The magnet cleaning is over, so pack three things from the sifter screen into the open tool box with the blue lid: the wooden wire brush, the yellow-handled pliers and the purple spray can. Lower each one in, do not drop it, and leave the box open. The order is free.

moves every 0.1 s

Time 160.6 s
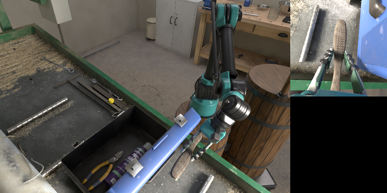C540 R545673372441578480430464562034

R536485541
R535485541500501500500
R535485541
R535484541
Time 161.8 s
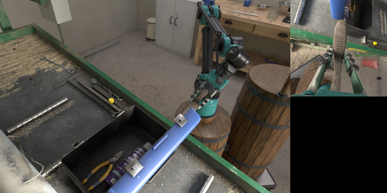C540 R556652427441579481432465564034

R459487530500502502500
R458487525
R455488516500502502500
R453490507
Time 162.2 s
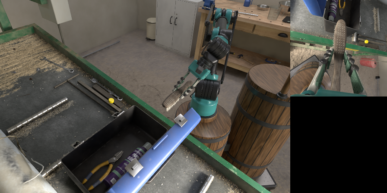C540 R537648438441578481433465566034

R451491495500502501500
R450493483500502501500
R453496472500502502500
R457498465500502502500
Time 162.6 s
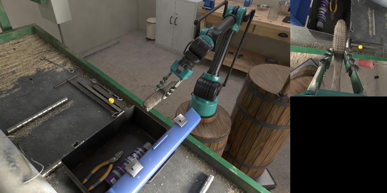C540 R516645432439578483436465568034

R459499461500502501500
R460500459
R461500458
R462500458499501501500
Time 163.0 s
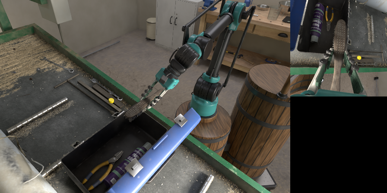C540 R499645415439578485437464569034

R462501459499502501500
R462501460
R461500459
R461500460500501501500
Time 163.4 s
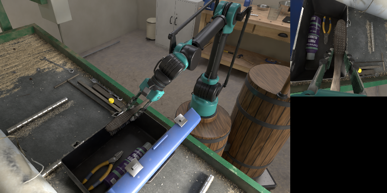C540 R482646397438577486439464570034

R463500461
R465500462499501501500
R470499469
R479499478499501500500
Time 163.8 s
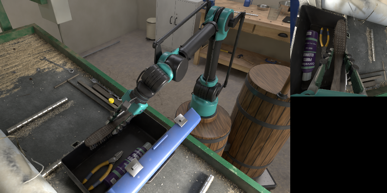C540 R467646381438577487440464571034

R489499488
R496498495
R500498500
R501498501500500501500
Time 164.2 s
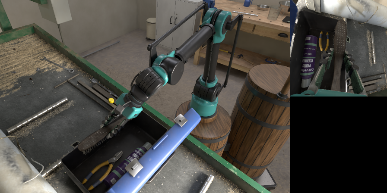C540 R464646378438577487440464572034

hold
hold
R500506502
R499519503
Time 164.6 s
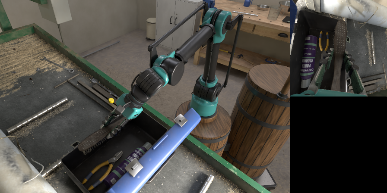C540 R464648378437577487441464572034

R497532505499499499500
R496542506
R495548507
R495549507500500499500
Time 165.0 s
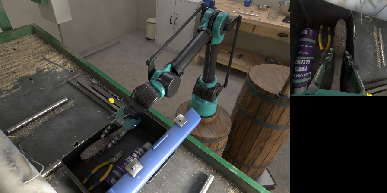C540 R462666380438577486440465572034

R496543506
R497534505
R498524504
R499516503500500499513
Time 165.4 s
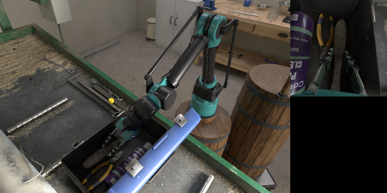C540 R460682382438577485440465572034

R500508502
R500502501
hold
hold
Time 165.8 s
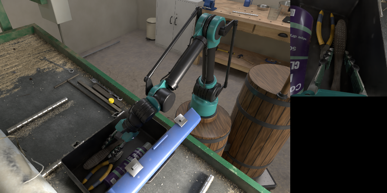C540 R460685382439578485439466572039

hold
hold
hold
R502487500
